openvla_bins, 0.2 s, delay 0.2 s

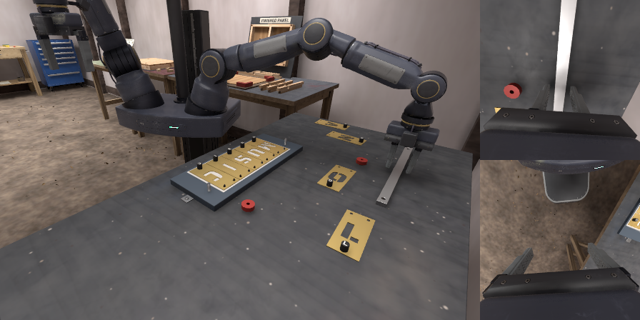R -452 -252 646, -1 88 48, 96 14 -24, 110. L 458 17 695, -1 88 48, 77 31 -56, 40. Base. Camera 372, 0 -88 -48

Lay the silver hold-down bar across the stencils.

128 128 128 128 128 128 255 128 129 129 128 128 128 92 128 128 128
